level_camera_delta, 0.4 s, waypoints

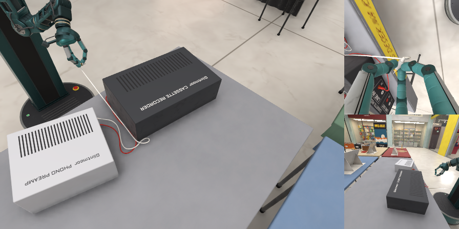R -383 679 811, 30 91 -28, 13 25 96, 5, tips 0 -18 152, 6 4 148, -6 4 149. Base. Camera 1563, 4 79 61, 100 -6 0

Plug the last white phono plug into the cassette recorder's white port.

R476502525498496500525t500535477i471483471m528483471 B500500500
